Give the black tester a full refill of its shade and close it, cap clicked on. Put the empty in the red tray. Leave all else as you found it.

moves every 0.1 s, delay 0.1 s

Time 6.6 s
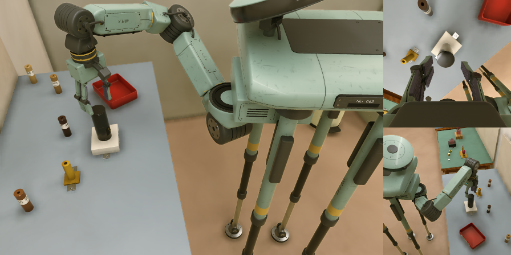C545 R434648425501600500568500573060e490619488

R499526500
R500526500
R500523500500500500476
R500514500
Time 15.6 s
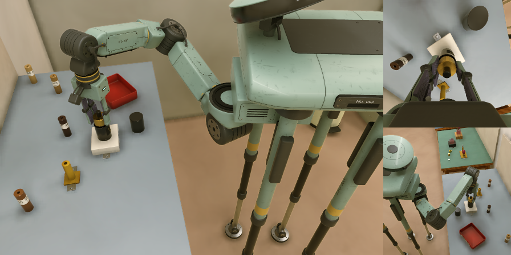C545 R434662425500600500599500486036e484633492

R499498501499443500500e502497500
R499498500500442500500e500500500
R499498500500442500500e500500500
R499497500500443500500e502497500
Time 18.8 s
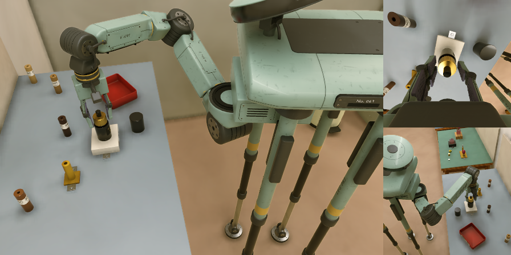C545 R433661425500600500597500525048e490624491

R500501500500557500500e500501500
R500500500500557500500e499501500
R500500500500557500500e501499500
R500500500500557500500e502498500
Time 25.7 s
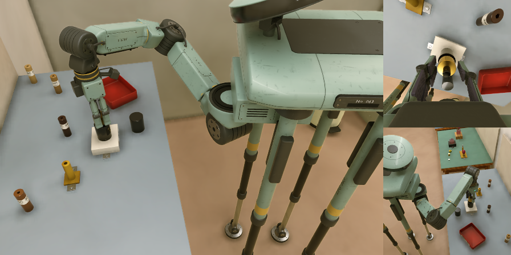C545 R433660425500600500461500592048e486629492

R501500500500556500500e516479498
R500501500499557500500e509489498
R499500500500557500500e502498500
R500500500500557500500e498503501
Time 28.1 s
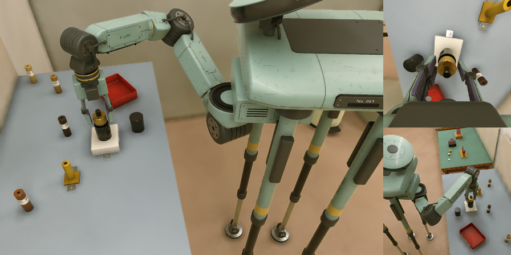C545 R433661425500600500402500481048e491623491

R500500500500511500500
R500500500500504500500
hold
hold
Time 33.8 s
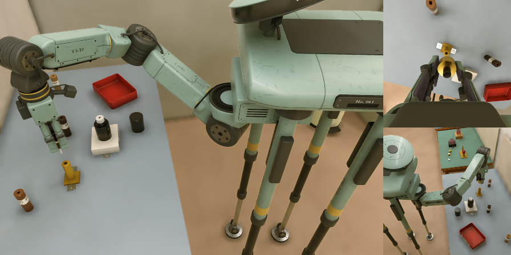C545 R415648388500600500449500586036e463620458

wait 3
R500500500
hold
hold
R500509500
R500517500
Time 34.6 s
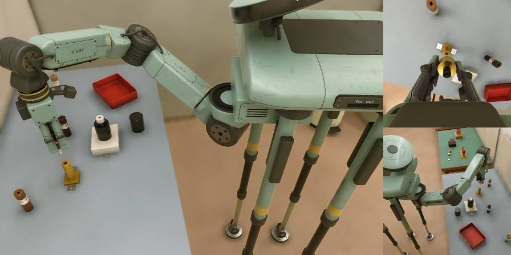C545 R415649388500600500449500586036e463621458

R500521500
R501520499500500499500
R500517499
R500512500
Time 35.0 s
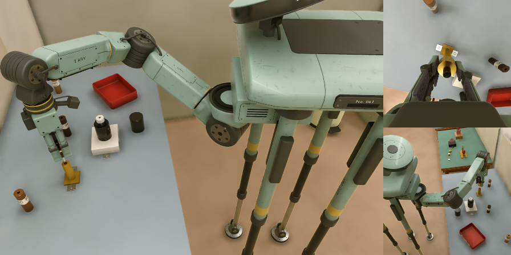C545 R415658388500600500449500586036e462624460

R500506501
hold
hold
hold
R500510500
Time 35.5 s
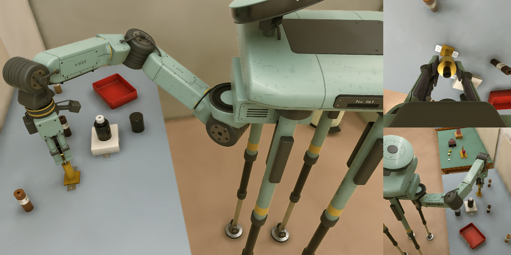C545 R415659388500600500449500586036e461625461

R500521500
R500527500
R500526500
R500519499
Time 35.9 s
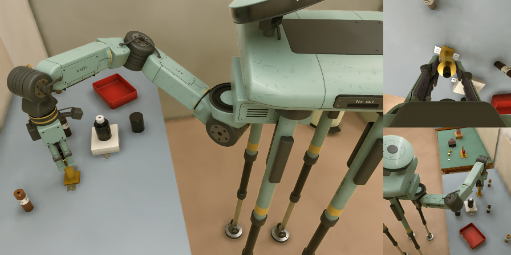C545 R415668388500600500449500586036e460630463

R501513500
R500506500
hold
hold
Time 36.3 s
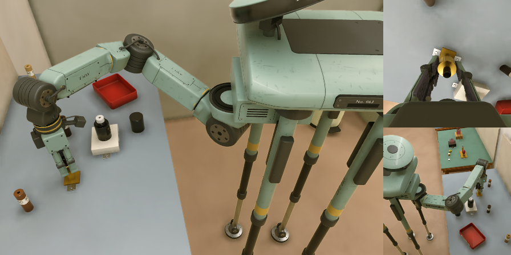C545 R415672388500600500449500586036e460631464

R500502500500501500515
hold
R500501500500500500500
hold
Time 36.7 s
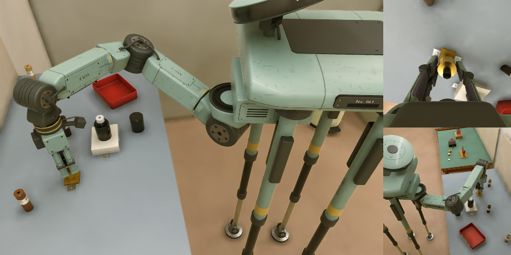C545 R415673388500600500449500586048e460631464

hold
hold
R500494500
R500485500
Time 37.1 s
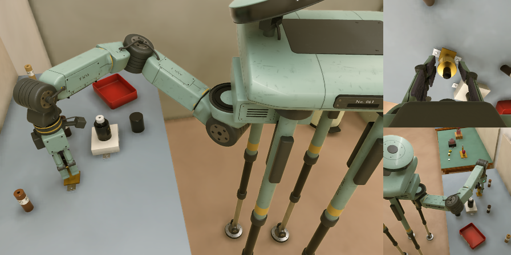C545 R415672388500600500449500586051e460631464

R500475500
R500469500e505484493
R504470509500500500485e509484501
R512475524
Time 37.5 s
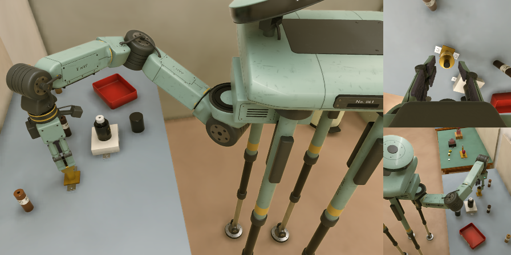C545 R416660389500600500449500586051e462625463

R519483539
R522489547
R524494551
R525497551
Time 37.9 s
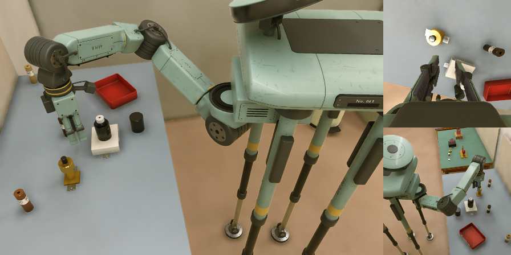C545 R425655408499600500449500586036e473625478

R523501547e532507535
R520506541
R514511528
R506516513
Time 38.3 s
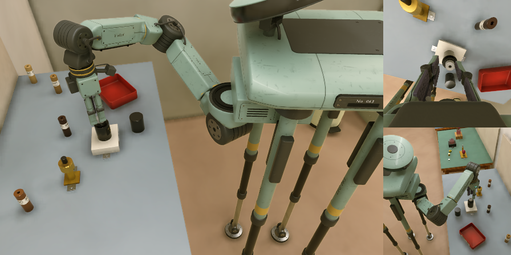C545 R433657424499600500449500586036e485629491

R501514503501500499483
R500508499
R500503500
hold
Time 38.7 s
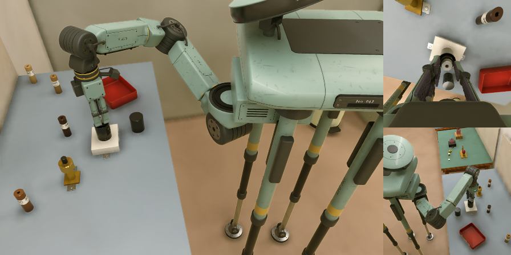C545 R434660425500600500449500586023e485631492

hold
hold
hold
hold
R500492500
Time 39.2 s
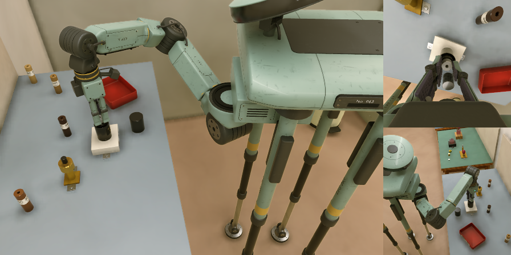C545 R434660425500600500449500586023e485631492

R500482500
R500474499
R500470499
R500469500e502483491
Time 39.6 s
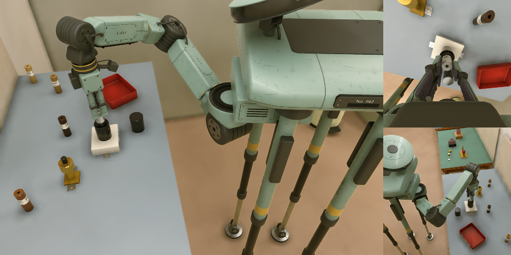C545 R433651425500600500449500586023e484627489

R500471504500501500500
R499480520500505500500
R498491537500510500500e520499513
R498501550500513500500e527503519
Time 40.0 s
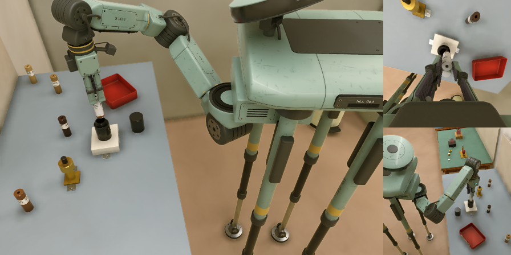C545 R433642433500600500455500589023e489623490

R498506555500513500500e529505520
R498510556500513500500e528508519
R498511555501513500500e525508517
R498511555501513500500e523509515
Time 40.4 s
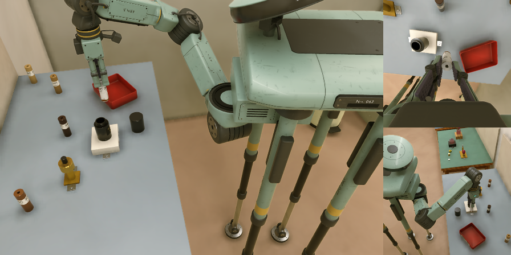C545 R432645456500600499474501596023e501626498

R498511555501512500500e521509513
R498514552501512500500e518510511
R498517549501513500500e516511510
R499517535501511500500
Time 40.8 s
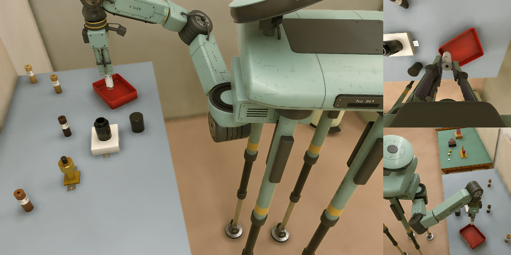C545 R432651478501600500492500600023e508631503

R499515520500507500500
R499510509500504500500
hold
R500501500
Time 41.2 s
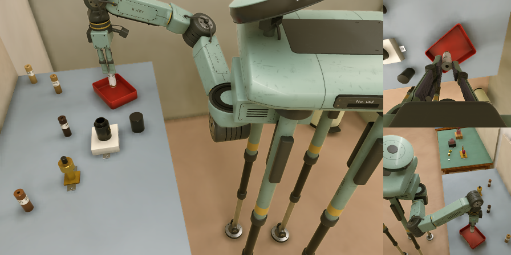C545 R431656484501600500499500600023e510633505

R500500500
hold
hold
R500510500
R500520500
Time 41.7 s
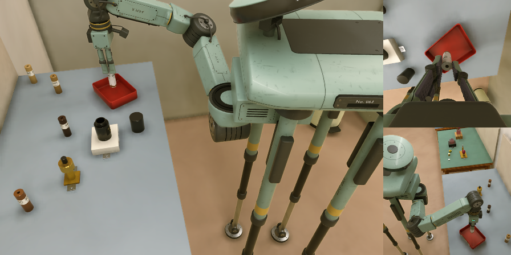C545 R431657484500600500499500600023e510634505

R500525500
R500523499e508502503
R500518499e510496501
R501511500e508495500
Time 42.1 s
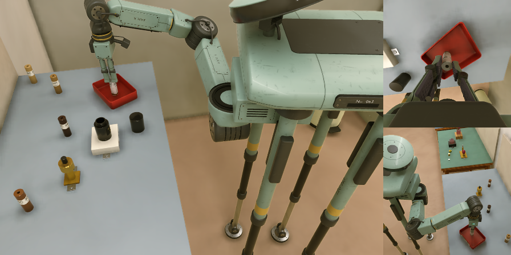C545 R431667484501600500499500600023e513636506

R501506500e504498500
R500502500
hold
hold
R500502500500500500517
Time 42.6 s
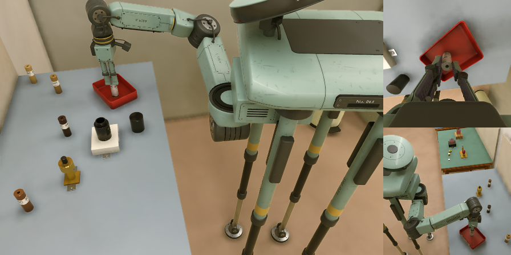C545 R432668484500600500499500600023e514635506

hold
hold
hold
hold
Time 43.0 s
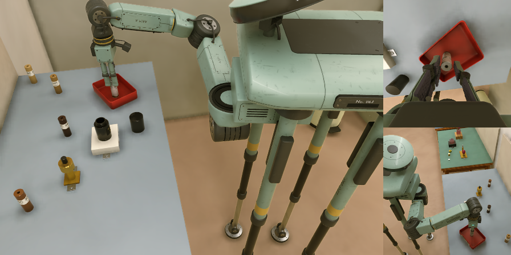C545 R432669484500600500499500600038e514636506

hold
R500495500
R500487500
R497479492500498500500
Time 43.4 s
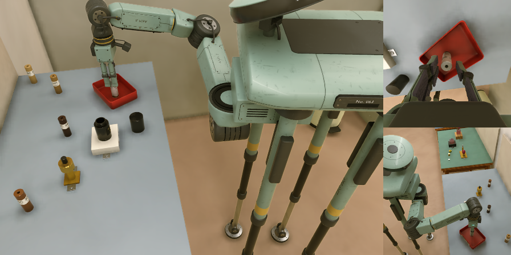C545 R432667484500600500499500600040e514635506

R492476478500496500500
R488480463501494500506
R486487454501493500500
R484493449500493500500
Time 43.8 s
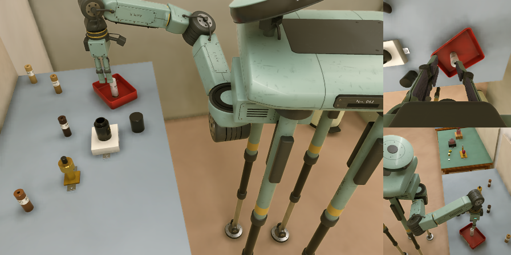C545 R428658473500600500492500600045e505629501

R483496448500494500500e470490483
R483499448499494500500e470490481
R484499447499494500500
R483500447500494500500
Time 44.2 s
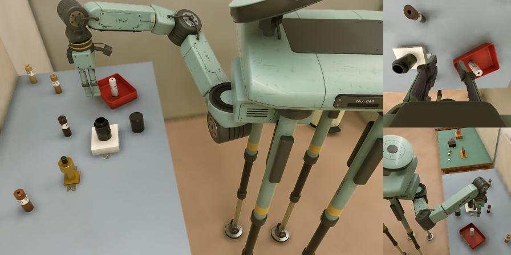C545 R421657451501600500483500599046e492625493

R483501448500494501500
R483500448499494501500
R484500448499494500500
R484500448500494500500e471495468
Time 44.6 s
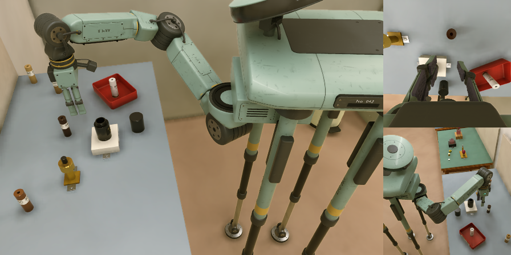C545 R414657429501600500475500597046e478624482

R484501449500494501500e468502467
R484500449500494501500e466510466
R483501449499494501500
R483501449499494500500
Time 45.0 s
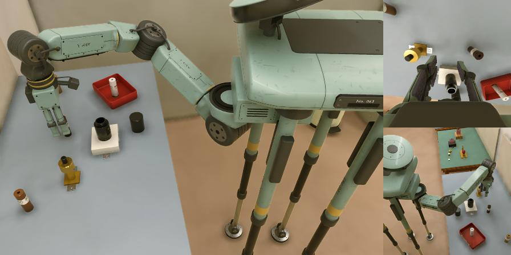C545 R407657407500600501466500594046e464626466

R484500449500494500500
R484500448500494501500
R483501448500494501500
R483503449500494501500
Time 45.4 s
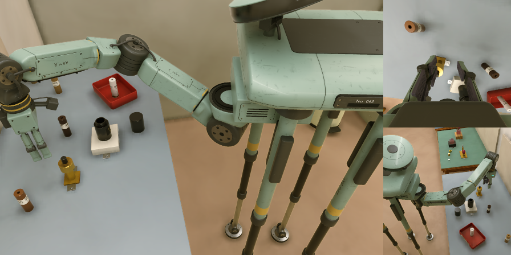C545 R400657385501600500458500591046e455626446

R484505450500494501500
R487508460499494501500
R491511474499495501500
R494510487
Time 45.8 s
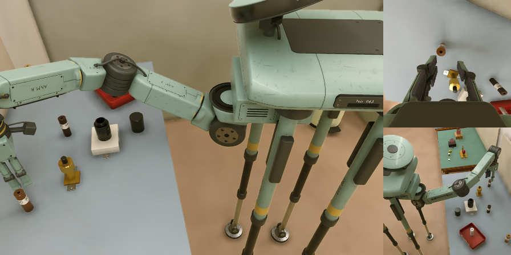C545 R394660366501600500450500587046e450629428

R497506495
R499502498
hold
hold
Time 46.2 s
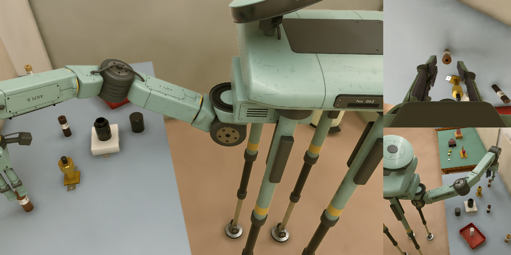C545 R393662364500600500449500586046e450630427

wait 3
R500507500500500500491
R500514500
R499516500
R499513499500499500478
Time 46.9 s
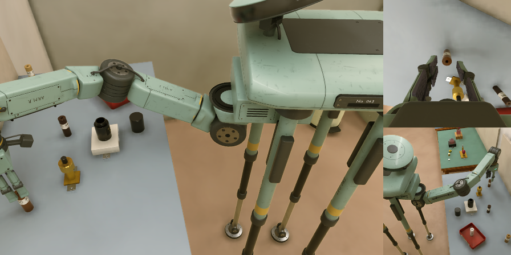C545 R393665364500600500449500586040e449631428

R499509499
hold
R500502500
hold
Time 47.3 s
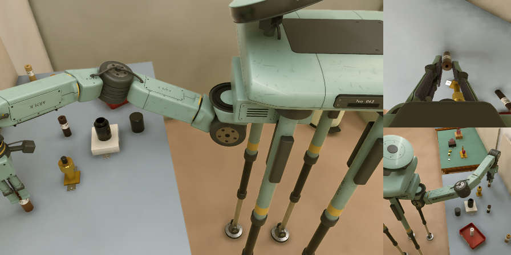C545 R392669363500600500449500586023e449633429

hold
R500495500
R500487500
R502471502
